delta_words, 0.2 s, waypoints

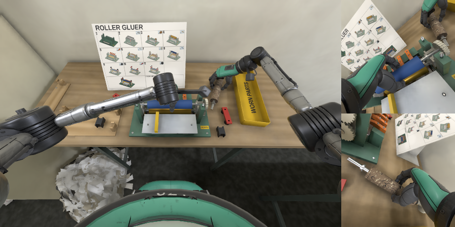R 251 494 498, 0 100 3, -93 -1 37, 37, tips 15 21 124, 24 72 125, 6 72 126, -10 43 56, -22 42 51. L 5 423 324, 0 100 0, -1 0 -100, 35, tips 16 -22 125, 24 -72 126, 7 -72 126, -10 -42 56, -22 -41 51. Base. Head 0 50. Camera 1300, 0 83 55, 100 0 0

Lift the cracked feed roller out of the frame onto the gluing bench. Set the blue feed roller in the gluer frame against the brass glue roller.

R up 1 near 1 tipaway 0 open 11t500492500i500508500m500508500r500498504l501499503 L up 1 near 1 open 12t500509500i500492500m500492500r500500503l500500502 B500500500
